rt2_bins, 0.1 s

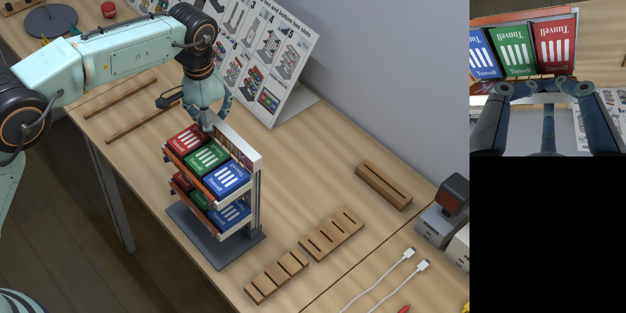R 559 5 1163, 6 -6 -100, 60 80 -1, 18, tips 0 -14 143, 9 -2 139, -22 16 146. Base. Camera 102 -655 2062, 38 48 -79, 77 -63 -1

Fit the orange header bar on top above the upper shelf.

0 128 128 128 128 128 128 211 128 126 128 130 129 128 126 128 128 128 128 128
